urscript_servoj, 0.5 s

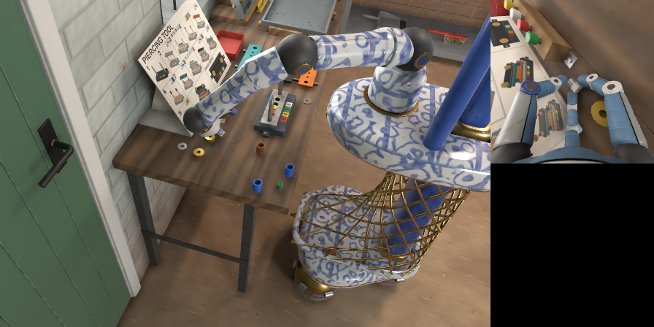R joints -38 77 -17 64 -27 63 -48, 586 99 780, 9 -70 -71, -7 71 -70, 20, tips 0 -18 147, 15 9 147, -16 10 147. Torso joints 572. Base. Camera 230 1047 1745, 16 -64 -75, -96 -29 5
servoj([-0.6558, 1.3423, -0.2974, 1.1126, -0.4634, 1.0925, -0.8449])
rq_move(219)
set_thumb([0.000, -0.018, 0.147])
set_index([0.015, 0.009, 0.147])
set_middle([-0.016, 0.010, 0.147])
set_torso([0.572])
set_base([0.000, 0.000, 0.0000])

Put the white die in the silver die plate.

servoj([-0.6557, 1.3435, -0.2974, 1.1114, -0.4635, 1.0925, -0.8446])
rq_move(227)
set_thumb([0.000, -0.015, 0.147])
set_index([0.014, 0.008, 0.147])
set_middle([-0.014, 0.007, 0.147])
